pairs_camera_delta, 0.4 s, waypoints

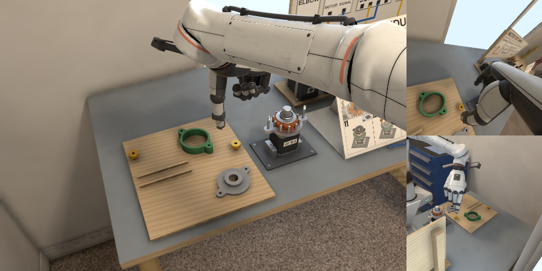R 71 -68 813, 7 72 69, 52 -62 59, 62, tips 23 9 177, 21 123 178, 8 61 105, -14 57 94, -30 55 85. Camera 635, -7 -74 -67

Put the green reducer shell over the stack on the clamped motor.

position x=-93 y=+48 z=+59 rotation rx=-0.5 ry=+5.8 rz=+5.6 grip=-1 thumb thumb_x=-2 thumb_y=+0 thumb_z=+0 index index_x=+0 index_y=+0 index_z=+0 middle middle_x=+0 middle_y=+0 middle_z=-1 ring ring_x=+0 ring_y=+0 ring_z=+0 little little_x=+0 little_y=+0 little_z=+0
